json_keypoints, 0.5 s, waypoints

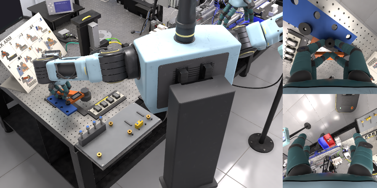R 290 -347 497, 0 0 -100, 0 100 0, 112, tips 19 -66 131, 19 66 131, -19 66 131, -19 -66 131. L 504 422 114, 0 0 -100, 49 87 0, 18, tips 19 17 130, 19 -17 131, -19 -6 127, -19 7 127. Base. Camera -758 396 1180, 71 -22 -67, -30 -95 0
{"right": {"points": [290.1, -346.8, 616.6, 289.9, -412.6, 496.5, 289.9, -280.9, 496.6], "thumb": [18.6, -65.8, 131.2], "index": [18.6, 65.7, 131.2], "middle": [-18.6, 65.7, 131.2], "ring": [-18.6, -65.7, 131.2]}, "left": {"points": [504.9, 421.7, 233.8, 513.7, 438.4, 113.8, 495.3, 405.4, 113.8], "thumb": [18.7, 16.8, 130.5], "index": [18.6, -17.2, 130.9], "middle": [-18.6, -5.6, 127.0], "ring": [-18.6, 6.9, 126.8]}, "base": [0.0, 0.0, 0.000]}

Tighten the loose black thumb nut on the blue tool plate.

{"right": {"points": [290.1, -347.2, 616.5, 289.9, -412.7, 496.4, 289.9, -281.0, 496.6]}, "left": {"points": [485.1, 412.8, 234.2, 496.2, 410.2, 114.1, 473.2, 415.6, 114.2], "thumb": [18.5, 6.4, 127.0], "index": [18.6, -0.1, 124.6], "middle": [-18.6, -1.2, 124.7], "ring": [-18.6, 2.3, 124.7]}, "base": [-0.4, -0.2, 0.000]}
